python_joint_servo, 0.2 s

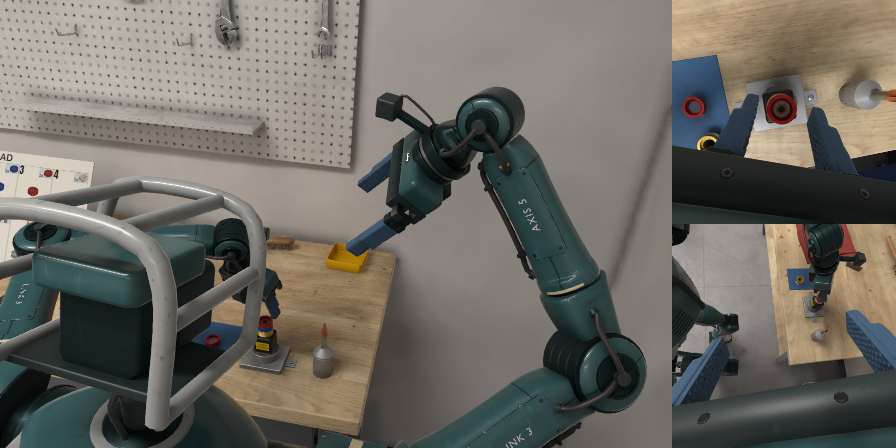R joints 123 48 -55 92 -46 100 -29, 321 -155 490, 15 67 -73, 94 12 31, 110. L joints 104 31 -96 99 -96 75 52, 532 78 139, 38 -12 -92, -30 -95 0, 47. Torso joints 390. Base. Camera -321 -284 811, 86 22 -46, 27 -96 4
right.servo_j([2.150, 0.845, -0.957, 1.609, -0.798, 1.752, -0.514])
right.gripper.move(0.110)
left.servo_j([1.813, 0.538, -1.677, 1.720, -1.680, 1.303, 0.911])
left.gripper.move(0.047)
torso.move(0.390)
base.move(0.000, 0.000, 0.000)

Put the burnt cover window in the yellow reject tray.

left.servo_j([1.812, 0.536, -1.678, 1.717, -1.682, 1.300, 0.910])
